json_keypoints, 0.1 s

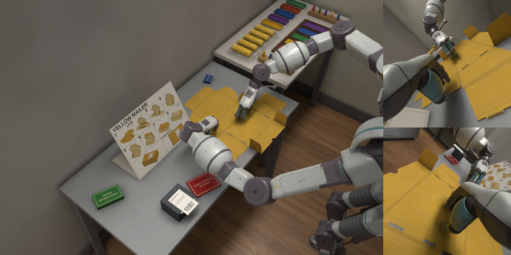R 701 -169 24, 8 0 -100, 16 99 1, 44, tips 21 26 153, 30 90 155, 6 90 155. L 802 39 31, 8 -36 -93, 16 93 -34, 27, tips 21 -34 153, 30 -82 155, 6 -82 154. Base. Camera 242 1212 1528, 33 -57 -75, -87 -50 0
{"right": {"points": [691.5, -169.2, 143.6, 696.2, -200.7, 23.6, 706.3, -137.7, 24.5], "thumb": [21.4, 25.9, 153.3], "index": [29.7, 89.9, 154.8], "middle": [5.9, 90.4, 154.5]}, "left": {"points": [792.2, 82.5, 143.0, 805.4, 61.2, 23.3, 797.8, 17.8, 39.4], "thumb": [21.1, -34.2, 153.4], "index": [29.8, -81.5, 154.7], "middle": [6.2, -81.6, 154.2]}, "base": [0.0, 0.0, 0.000]}

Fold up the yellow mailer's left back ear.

{"right": {"points": [691.1, -171.6, 125.2, 695.9, -203.4, 4.6, 706.1, -136.2, 6.5], "thumb": [20.3, 25.5, 153.5], "index": [30.6, 95.8, 154.8], "middle": [6.0, 89.9, 154.2]}, "left": {"points": [793.2, 71.6, 138.3, 806.2, 50.0, 18.7, 798.6, 6.8, 34.8], "thumb": [21.2, -34.0, 153.4], "index": [29.7, -80.8, 154.7], "middle": [6.2, -81.1, 154.2]}, "base": [0.1, -0.1, 0.000]}
